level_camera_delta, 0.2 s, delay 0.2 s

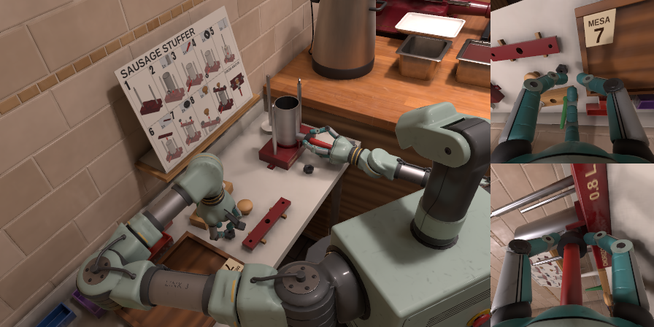R 142 850 1015, -82 0 57, -43 66 -62, 42, tips 0 -29 146, 25 14 146, -26 14 146. L -137 797 622, 2 99 15, -28 15 -95, 17, tips 0 17 146, 14 -9 146, -14 -8 146. Base. Camera 921, -7 68 73, 100 10 0

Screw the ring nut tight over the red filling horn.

R500499500547500467509t500495500i505502500m496502500 L500500500500500500499t500499500i500500500m500500500 B500500500
